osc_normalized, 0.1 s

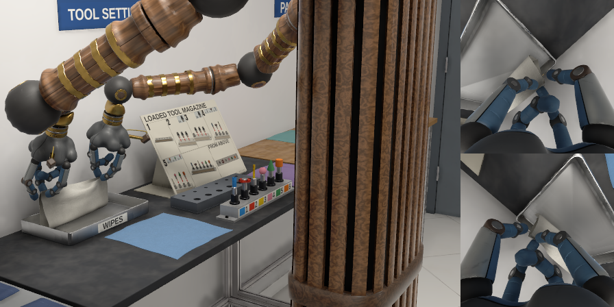R 776 -138 116, 31 0 -95, 1 100 0, 0, tips 0 -39 179, 9 -1 177, 0 -26 113, -9 1 177. L 791 65 116, 31 0 -95, 1 100 0, 0, tips 0 40 179, 10 -1 177, 0 26 113, -10 0 177. Base. Camera -569 1227 648, 52 -82 -24, -84 -54 0

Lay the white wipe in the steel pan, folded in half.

[-0.010, 0.000, -0.011, 0.000, 0.000, 0.000, 1.00, 0.000, 0.000, 0.000, 0.000, 0.000, 0.000, 0.000, 0.000, 0.000, 0.000, 0.000, 0.000, -0.002, 0.003, -0.016, 0.000, 0.000, 0.000, 1.00, 0.000, 0.000, 0.000, 0.000, 0.000, 0.000, 0.000, 0.000, 0.000, 0.000, 0.000, 0.000, 0.000, 0.000, 0.000]
